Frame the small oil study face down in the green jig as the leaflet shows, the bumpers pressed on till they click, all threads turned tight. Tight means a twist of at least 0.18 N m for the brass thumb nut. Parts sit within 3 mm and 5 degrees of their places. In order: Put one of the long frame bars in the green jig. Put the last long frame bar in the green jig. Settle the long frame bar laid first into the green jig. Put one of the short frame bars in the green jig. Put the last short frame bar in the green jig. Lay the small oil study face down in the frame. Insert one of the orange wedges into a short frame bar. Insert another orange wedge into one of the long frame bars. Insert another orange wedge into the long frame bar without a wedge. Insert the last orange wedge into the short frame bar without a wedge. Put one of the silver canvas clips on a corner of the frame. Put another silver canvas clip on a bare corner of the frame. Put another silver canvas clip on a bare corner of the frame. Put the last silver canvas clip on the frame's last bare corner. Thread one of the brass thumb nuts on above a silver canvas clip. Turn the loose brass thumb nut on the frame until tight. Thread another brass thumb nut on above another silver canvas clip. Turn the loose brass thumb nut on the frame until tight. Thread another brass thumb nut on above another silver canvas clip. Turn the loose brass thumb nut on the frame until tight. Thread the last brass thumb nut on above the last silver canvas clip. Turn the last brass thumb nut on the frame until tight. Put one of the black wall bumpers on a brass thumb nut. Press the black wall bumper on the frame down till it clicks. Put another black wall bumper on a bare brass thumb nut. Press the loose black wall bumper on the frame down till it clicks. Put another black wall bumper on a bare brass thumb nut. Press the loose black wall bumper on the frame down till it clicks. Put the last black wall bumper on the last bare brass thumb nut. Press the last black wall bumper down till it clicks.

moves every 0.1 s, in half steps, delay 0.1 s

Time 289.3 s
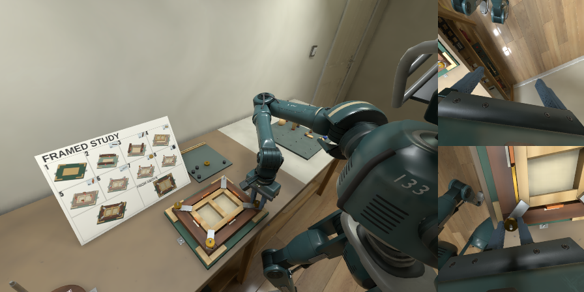C535 R545645366499600500446500584027e554578440 L533596251500600499503499400110e591528205

R500500500500624500500
R500500500500624500500e503512500
R500500500500624500500
R502500499500622500500
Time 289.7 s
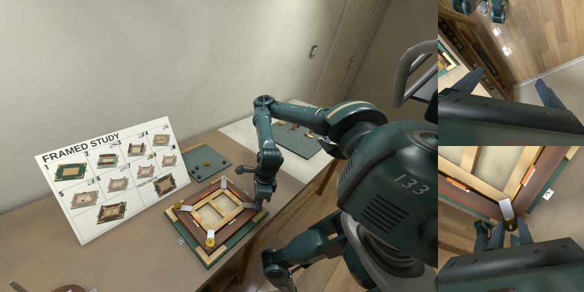C535 R545645366499600500531501595027e555581440 L534596251500600499503499400110e591529205

R502500499500624500500e503512500
R500500500500624500500
R500500500500614500500
R500500500500574500500
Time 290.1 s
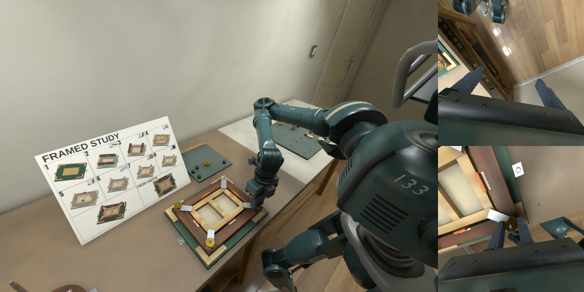C535 R545645366499600500592501538027e556584441 L534596251500600499503499400110e591529205

R499500498500530500500
hold
hold
R500500500500450500510
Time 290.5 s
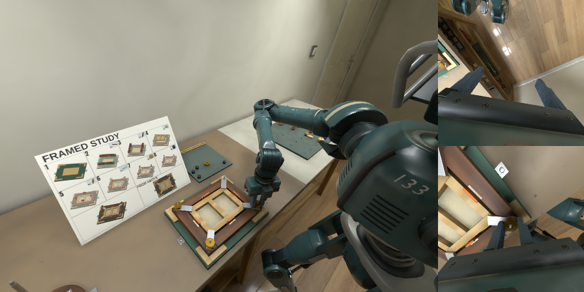C535 R545645366499600500597501525027e556585440 L534596251500600499503499400110e591529205

R500500500500402500507e496484501
R500500500500380500500
R500500500500378500500
R500500500500380500500
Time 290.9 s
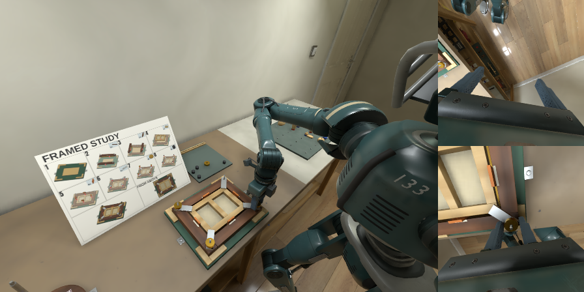C535 R545645366499600500552501586034e555582440 L534596251500600499503499400110e591529205

R500500500500380500500e494480499
R500500500500378500500
R500500500500380500500
R501500502500378500500
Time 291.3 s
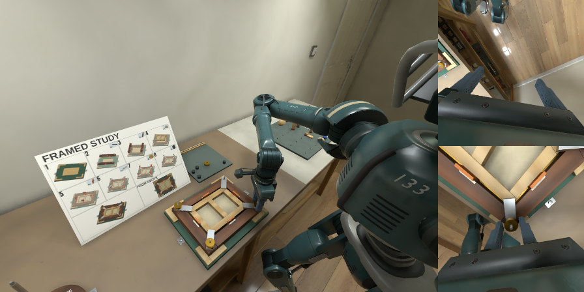C535 R545645366500600500468500595034e554579440 L534596251500600499503499400110e591528205

R500500500500380500500
R500500500500378500500e495486497
R500500500500378500500
R500500500500378500500
